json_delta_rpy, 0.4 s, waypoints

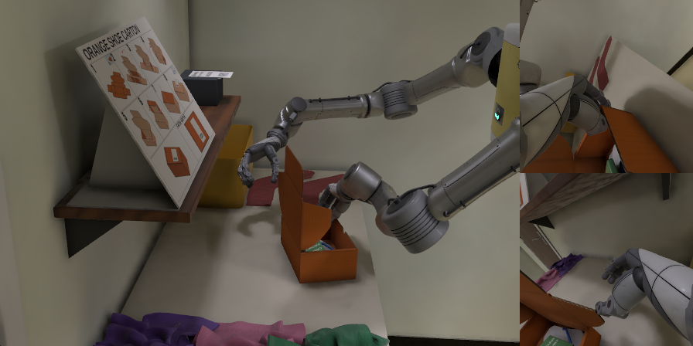R 673 -288 174, -13 78 -61, 99 17 0, 47, tips 13 19 134, 25 82 135, 6 82 135, -11 84 131. L 492 -257 62, 42 -13 -90, 4 99 -13, 4, tips 17 -41 134, 25 -62 135, 5 -60 136, -11 -59 131. Base. Camera 673 1338 803, 0 -94 -35, -100 -1 1

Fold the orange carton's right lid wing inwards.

{"right": {"position": {"x": -18.3, "y": -5.3, "z": -15.0}, "rotation": {"roll": -0.3, "pitch": 0.0, "yaw": -0.3}, "thumb": {"thumb_x": 0.5, "thumb_y": -0.1, "thumb_z": -0.1}, "ring": {"ring_x": 0.0, "ring_y": 0.6, "ring_z": 0.1}}, "left": {"position": {"x": -0.2, "y": 0.9, "z": -9.9}, "rotation": {"roll": 0.3, "pitch": 0.2, "yaw": 0.2}, "grip": 0.00, "thumb": {"thumb_x": 4.0, "thumb_y": -31.0, "thumb_z": -15.0}, "index": {"index_x": -2.0, "index_y": 16.7, "index_z": -7.1}, "middle": {"middle_x": 0.0, "middle_y": 11.0, "middle_z": -5.0}, "ring": {"ring_x": 0.0, "ring_y": 3.0, "ring_z": -1.0}}}
